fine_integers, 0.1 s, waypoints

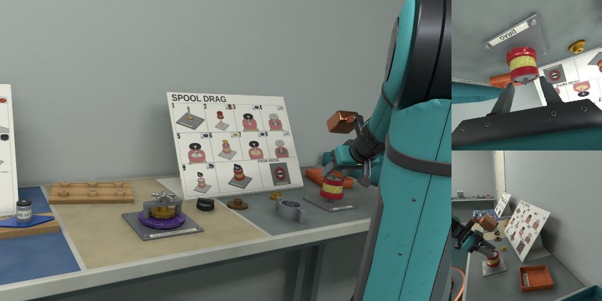R 529 -278 92, 75 -9 -66, 12 99 0, 52. Camera -346 477 376, 88 -42 -22, -41 -91 10
52914,-27761,9229,1354,22831,-601,5231

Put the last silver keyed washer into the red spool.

52915,-27766,9320,1344,22682,-647,5345
